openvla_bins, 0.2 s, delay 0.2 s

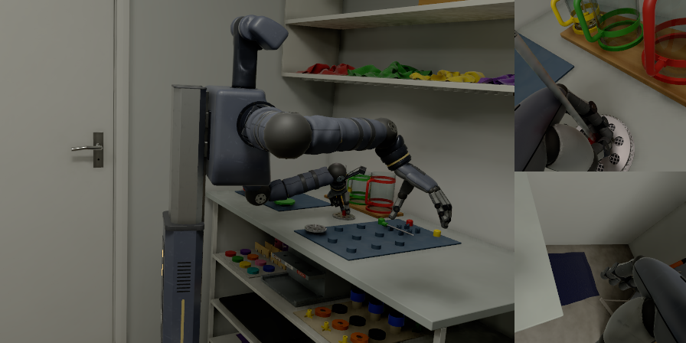R 383 111 1277, -6 98 19, 95 11 -28, 96, tips 15 -12 123, 21 106 124, 4 106 125, -13 107 122, -28 104 102. L 361 162 2162, 29 94 21, 8 19 -98, 0, tips 17 -43 121, 23 -53 123, 6 -64 124, -10 -41 59, -21 -40 53. Base. Camera 565, 5 -98 -19

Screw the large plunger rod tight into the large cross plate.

128 128 128 128 128 128 255 128 128 128 128 128 128 128 128 128 128 128 128 128 128 128 128 128 128 124 198 143 0 128 126 127 128 129 127 128 128 128 128 128 128 128 127 127 128 128 128
